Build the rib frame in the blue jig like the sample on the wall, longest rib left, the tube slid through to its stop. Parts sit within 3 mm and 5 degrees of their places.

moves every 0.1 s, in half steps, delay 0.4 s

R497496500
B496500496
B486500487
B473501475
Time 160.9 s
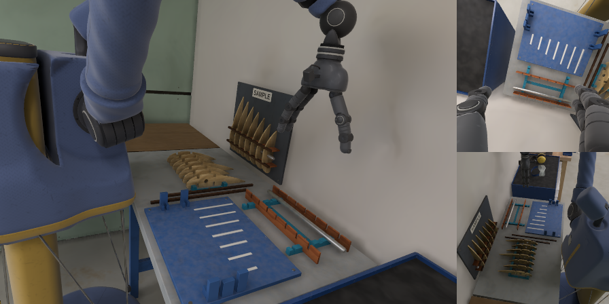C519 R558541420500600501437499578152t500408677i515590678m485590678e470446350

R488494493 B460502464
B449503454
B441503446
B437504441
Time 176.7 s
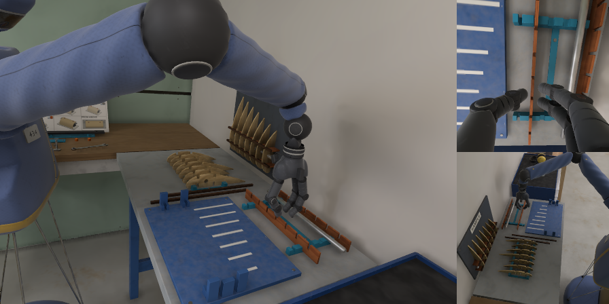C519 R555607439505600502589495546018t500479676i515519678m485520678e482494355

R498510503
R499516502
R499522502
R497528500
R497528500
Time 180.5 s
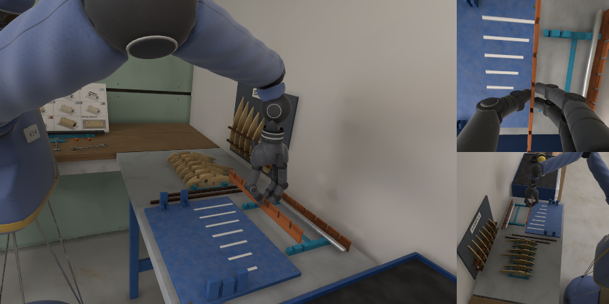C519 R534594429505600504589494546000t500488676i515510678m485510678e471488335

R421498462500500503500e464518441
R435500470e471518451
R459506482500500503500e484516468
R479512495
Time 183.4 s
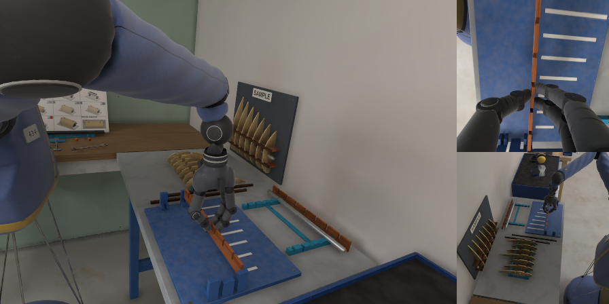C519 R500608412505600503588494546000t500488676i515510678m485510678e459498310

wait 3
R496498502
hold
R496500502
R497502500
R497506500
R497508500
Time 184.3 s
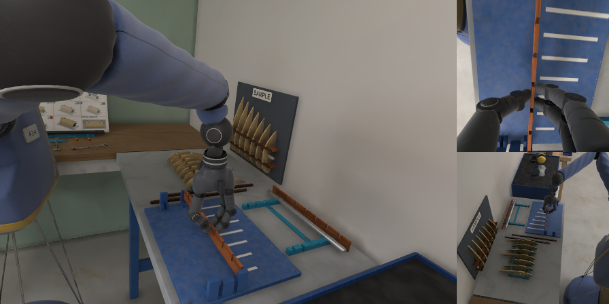C519 R500609412505600503588494546000t500488676i515510678m485510678e459498310

R497512500
R496516502
R496514502
R499510502
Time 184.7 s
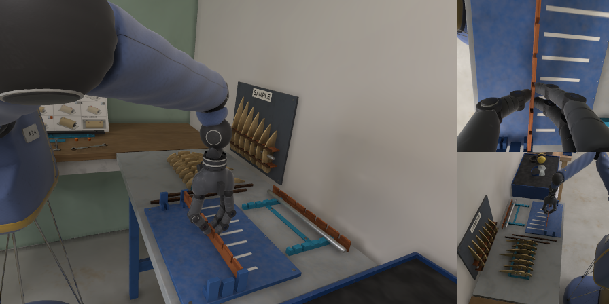C519 R500610412505600503588494546000t500488676i515510678m485510678e460499310

hold
hold
hold
Rt500511495i500491496m500491496
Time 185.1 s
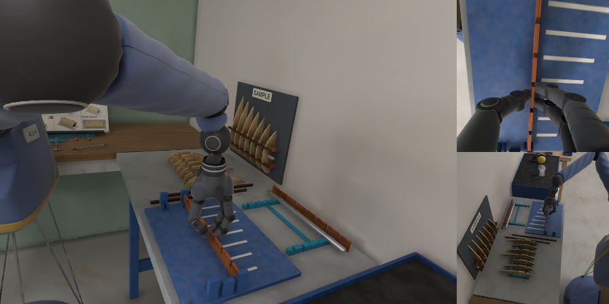C519 R500614412505600503588494546000t500488676i515510678m485510678e461501310

Rt500501500i500499500m500499500
Rt500498500i500501500m500501500
Rt500497500i500503500m500503500
Rt500497499i500504499m500504499
Rt500497500i500504500m500504500
Ri500504500m500504500
Ri500503500m500503500
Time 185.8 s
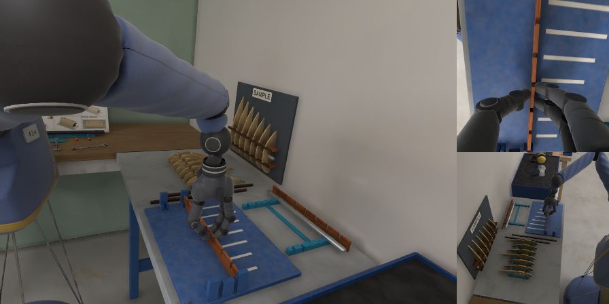C519 R500614412505600504588494546004t500485676i515512678m485512678e461501310

R496486502i500502500
R496466502t500499500
R499446502e487478498
R500434503e484472498
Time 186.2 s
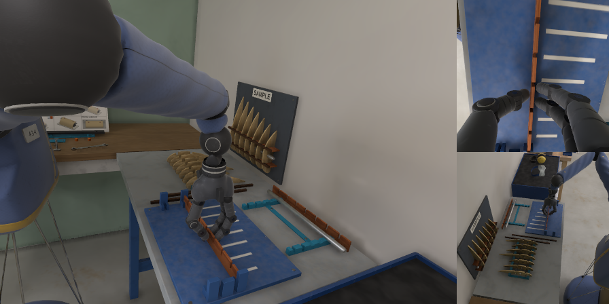C519 R500614412505600504588494546010t500483676i515515678m485515678e461501310

R510438510e492476507
R526456519e506482519
R546476529499502502500e522484538
R566490539e534488552
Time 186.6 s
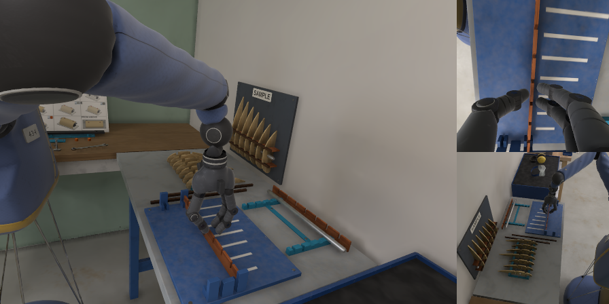C519 R500607412505600504588494546013t500482676i515517678m485517678e459499309

R578496545e541492562
R586498551e543494569
R592496553e544496575
R592496553498500499500e543498579
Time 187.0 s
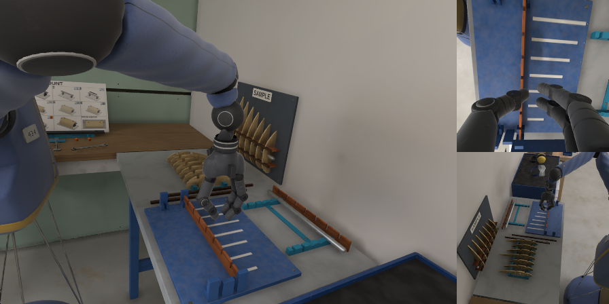C519 R507599416504600503589495546013t500481676i515517678m485517678e460493314

R594496554e543500584
R594498554e541504585
R594496554501500498500e540506587
R594496554e540508591
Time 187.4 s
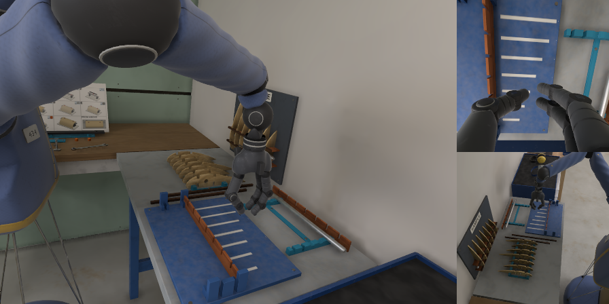C519 R526600426503600503589496546013t500481676i515517678m485517678e469491329

R594496554e538510597
R594498554500500497500e537516605
R594498554e535520608
R591498552e533522614
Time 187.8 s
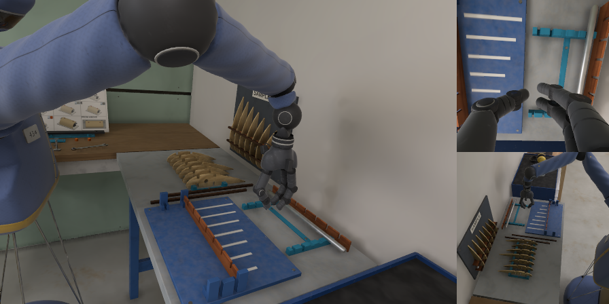C519 R546599437502600502589497546013t500481676i515517678m485517678e478490347

R583500546500500497500
R570502539
R551516528
R533534519
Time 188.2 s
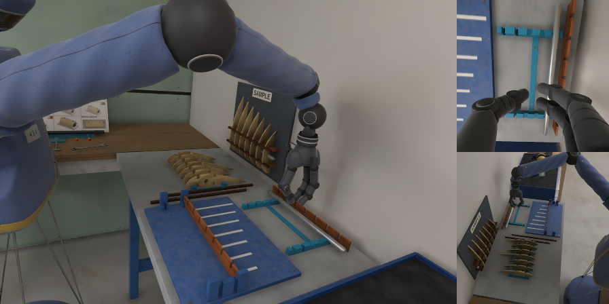C519 R567600449502600502589497546013t500481676i515517678m485517678e485492369

R516542509
R505534504
R499520502
hold
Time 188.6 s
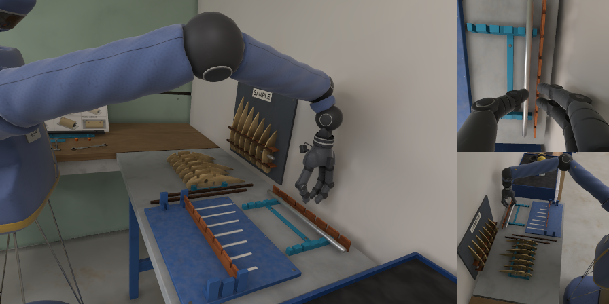C519 R580602456502600502589497546013t500481676i515517678m485517678e489497388

hold
hold
hold
hold
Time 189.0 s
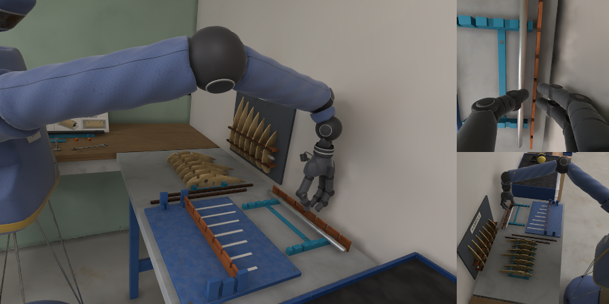C519 R582609457503600502589497546013t500481676i515517678m485517678e491502390

hold
R500496503499502502500
R505498504
R505504504
R502510501498500499500
R500516500
R499518502i500502501m500502501e506514522
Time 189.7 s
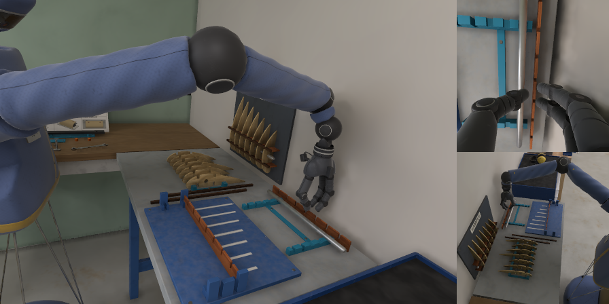C519 R582609457503600502589496546013t500481676i515517678m485517678e491502390

R499520502i500503501
R498520503
R499520502
R499514502i500503500m500502500
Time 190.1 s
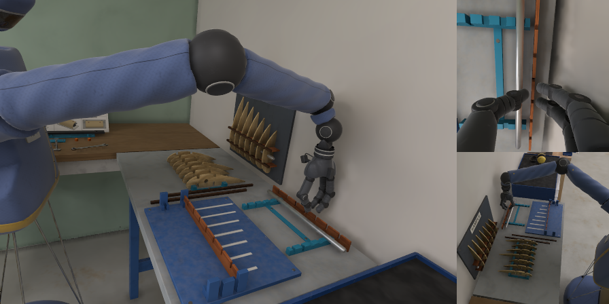C519 R583611457503600501589496545012t500481676i515516678m485516678e492504391

R499506502
hold
Ri500504500
Rt500499501m500502500
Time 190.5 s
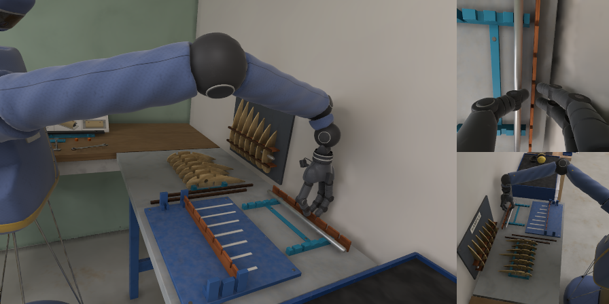C519 R583615457504600502589496545013t500481676i515516678m485517678e492505391

Ri500503501m500501500
Rt500504501i500497501m500495500
hold
Rt500505500i500495500m500495500
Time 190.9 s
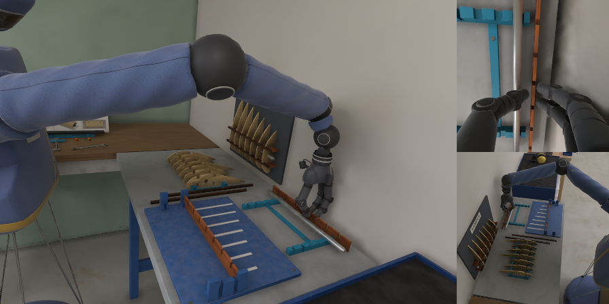C519 R583616457504600502589495545013t500482676i515516678m485517678e492505390

R497498500t500506500i500494500m500495500
Rt500506500i500495500m500495500
Rt500502499i500499499m500499499
Rt500510495i500493496m500493496
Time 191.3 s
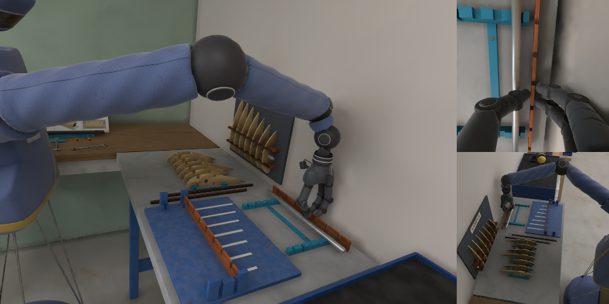C519 R583616457504600502589496545008t500484677i515515678m485515678e492506391

Rt500518490i500486493m500486493
Rt500523488i500482492m500482492
hold
R497484500
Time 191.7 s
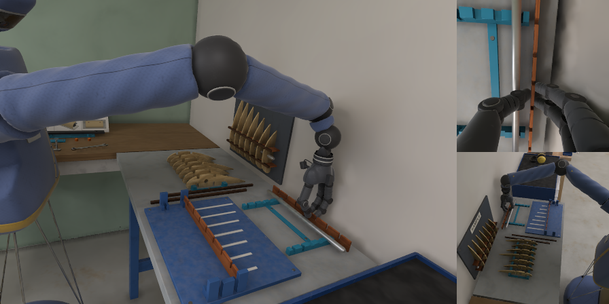C519 R583616457503600501589497545003t500487678i515512679m485512679e492506392

R497468500
R496444502
R496426502
R491420498e488466513
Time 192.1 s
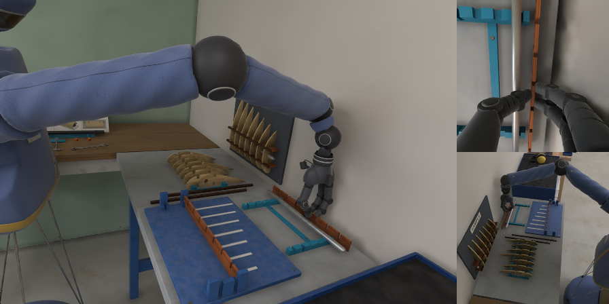C519 R583616457503600501589497545000t500488676i515511678m485511677e492506392

R479422492e486460499
R460442483e485466469
R443464473e487474441
R427484461500500503500e485482417
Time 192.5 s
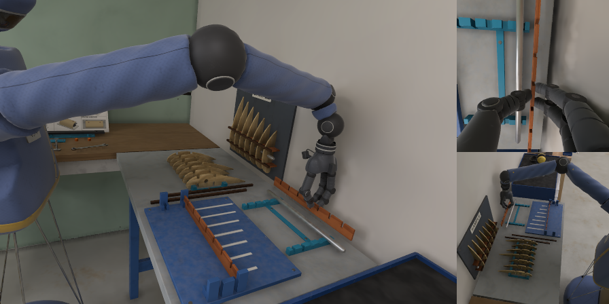C519 R583607457503600501589497545000t500488676i515511678m485511677e491501392

R413492453e481486401
R404496449e477492393
R399498448502500501500e476496395
R398496450e472498400
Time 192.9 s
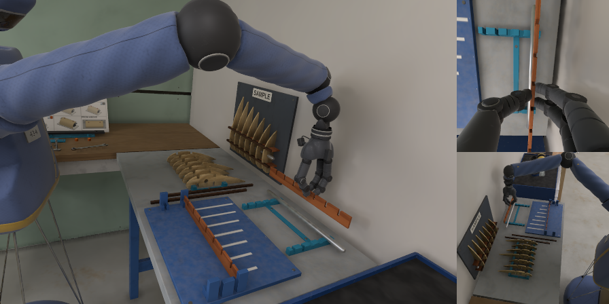C519 R574595453503600501589497545000t500488676i515511678m485511677e487492384

R396496448e470500403
R399496448e469504410
R399498448502500504500e466506411
R399498448e464510414
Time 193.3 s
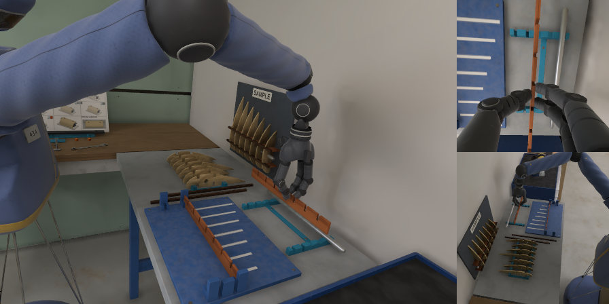C519 R558594444503600502589496546000t500488676i515511678m485511677e481488361

R398498447e463512415
R399498448e461514419
R399498448e459516420
R398498450e457518421
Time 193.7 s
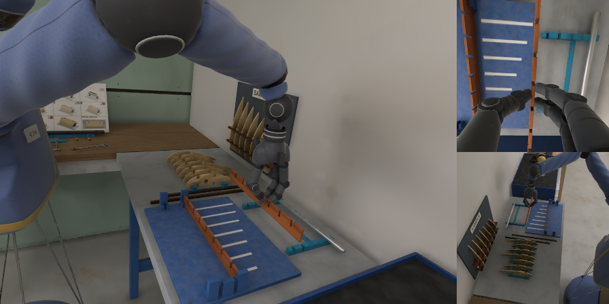C519 R534594431503600503589496545000t500488676i515511678m485511677e473488341

R398496447e454520421
R399498448502500504500e453524423
R401498449e450526426
R412498455e451512439
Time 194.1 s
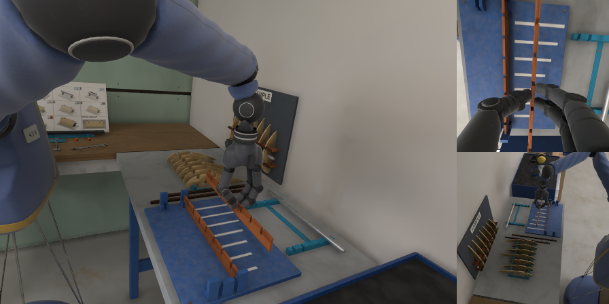C519 R514594420503600504589496545000t500488676i515511678m485511677e464490323

R426500463e453498453
R448504476e468498469
R471514489
R488514496
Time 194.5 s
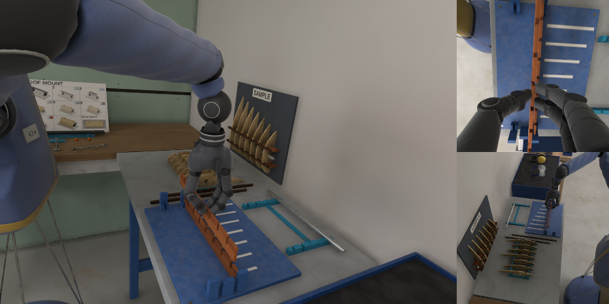C519 R496594410502600505589496545000t500488676i515511678m485511677e454493306

hold
R496498502499498502500
hold
hold
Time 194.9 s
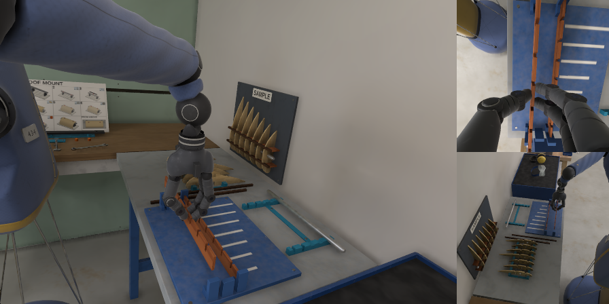C519 R485596404502600505589496545000t500488676i515511678m485511677e447493299

hold
hold
R498498499504502495500
R498500499506502492500
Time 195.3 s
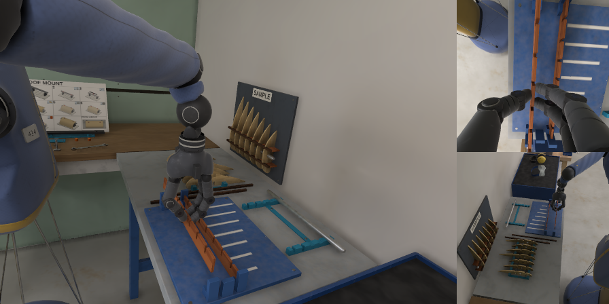C519 R484597404500600504589498546000t500488676i515511678m485511677e447494300

R496506499
R497510500
R500512500
R501510498
R500506497
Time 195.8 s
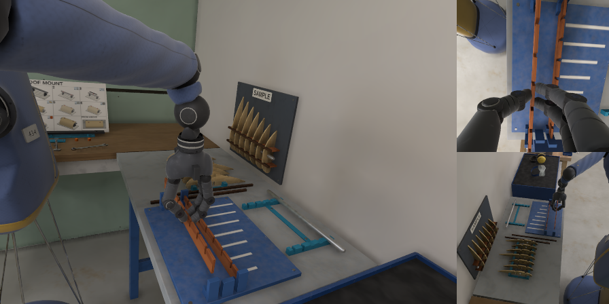C519 R485597404503600506589494545000t500488676i515511678m485511677e446495297

R497502498498500499500
R497502500497500498500
R498506503495500496500
R498514503
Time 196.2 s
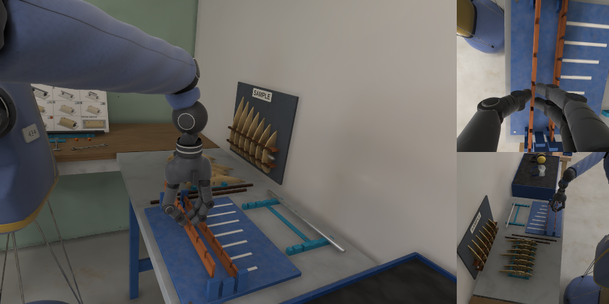C519 R485600403504600507589494545000t500488676i515511678m485511677e446497297

R496520502497500498500e506504505
R496522502e505506504
R497520500e504510501
R497516500
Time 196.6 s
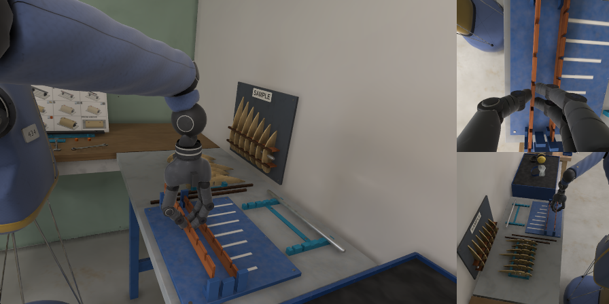C519 R485602403505600505589493545000t500488676i515511678m485511677e447497298

R497508500
R497504500
R497500500500500500500
hold
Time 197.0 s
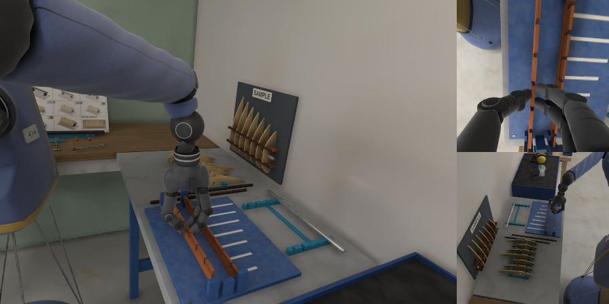C519 R485606404506600503589493545000t500488676i515511678m485511677e449497299

hold
R499496502t500521489i500482492
hold
hold
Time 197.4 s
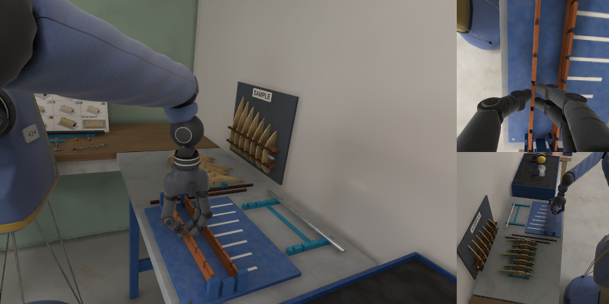C519 R485608403506600503589493545000t500488676i515511678m485511677e450498299

hold
R497498500502500501500
R497498500503500502500
hold
R496498502
R496500502
R496502502
